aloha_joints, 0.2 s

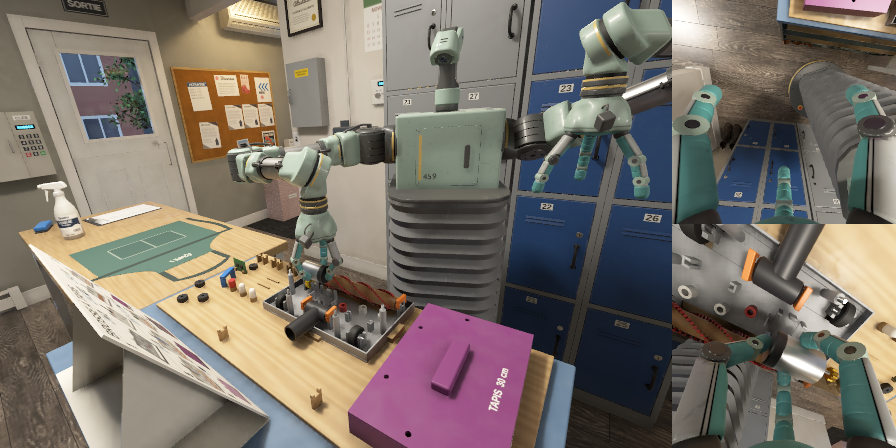R joints 86 61 -86 124 -128 113 -39, 400 -290 100, 0 -1 -100, -43 -90 1, 40, tips 0 -24 145, 25 15 147, -26 15 146. L joints 127 52 -97 127 -97 115 -41, 344 225 287, 0 0 -100, 21 -98 0, 142, tips 0 82 147, 71 -41 147, -71 -41 147. Torso joints 368. Base. Camera 1006 -72 445, -91 -25 -34, -24 97 -7
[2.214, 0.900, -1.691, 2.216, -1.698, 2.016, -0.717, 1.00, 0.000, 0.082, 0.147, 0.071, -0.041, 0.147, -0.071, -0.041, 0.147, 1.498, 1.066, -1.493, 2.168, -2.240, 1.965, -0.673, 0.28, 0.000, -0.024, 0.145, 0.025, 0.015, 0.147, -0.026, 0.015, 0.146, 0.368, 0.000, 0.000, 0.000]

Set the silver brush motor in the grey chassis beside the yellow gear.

[2.214, 0.901, -1.689, 2.218, -1.696, 2.016, -0.716, 1.00, 0.000, 0.082, 0.147, 0.071, -0.041, 0.147, -0.071, -0.041, 0.147, 1.429, 1.034, -1.508, 2.156, -2.281, 1.908, -0.624, 0.18, 0.000, -0.012, 0.140, 0.001, 0.006, 0.136, -0.002, 0.006, 0.136, 0.368, 0.000, 0.000, 0.000]
